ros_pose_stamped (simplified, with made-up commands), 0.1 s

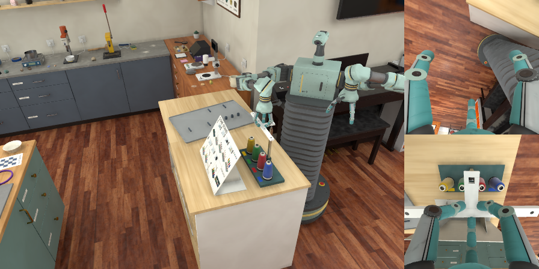R 566 -191 318, 1 0 -100, 99 17 1, 27, tips 0 -21 145, 17 10 146, -20 12 146. L 404 206 377, 0 0 -100, 0 -100 0, 142, tips 0 82 147, 71 -41 147, -71 -41 147. Base. Camera 1945 140 1232, -73 -38 -57, -43 90 -5
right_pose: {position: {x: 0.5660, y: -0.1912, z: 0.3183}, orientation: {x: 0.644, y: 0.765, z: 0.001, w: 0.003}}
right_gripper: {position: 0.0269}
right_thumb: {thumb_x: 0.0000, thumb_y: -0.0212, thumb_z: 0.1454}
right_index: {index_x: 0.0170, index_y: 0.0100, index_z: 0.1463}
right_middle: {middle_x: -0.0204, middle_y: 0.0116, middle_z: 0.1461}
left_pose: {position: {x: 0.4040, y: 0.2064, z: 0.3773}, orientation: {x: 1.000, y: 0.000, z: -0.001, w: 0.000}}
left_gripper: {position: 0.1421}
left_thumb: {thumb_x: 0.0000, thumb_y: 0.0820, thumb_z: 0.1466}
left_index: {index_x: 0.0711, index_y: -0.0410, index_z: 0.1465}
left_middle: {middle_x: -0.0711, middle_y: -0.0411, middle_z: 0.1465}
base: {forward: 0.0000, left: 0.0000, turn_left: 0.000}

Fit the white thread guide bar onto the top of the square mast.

right_pose: {position: {x: 0.5669, y: -0.1924, z: 0.3099}, orientation: {x: 0.637, y: 0.771, z: 0.013, w: -0.001}}
right_gripper: {position: 0.0119}
right_thumb: {thumb_x: 0.0000, thumb_y: -0.0142, thumb_z: 0.1424}
right_index: {index_x: 0.0042, index_y: 0.0054, index_z: 0.1403}
right_middle: {middle_x: -0.0079, middle_y: 0.0064, middle_z: 0.1410}
left_pose: {position: {x: 0.4041, y: 0.2064, z: 0.3772}, orientation: {x: 1.000, y: 0.000, z: -0.001, w: 0.000}}
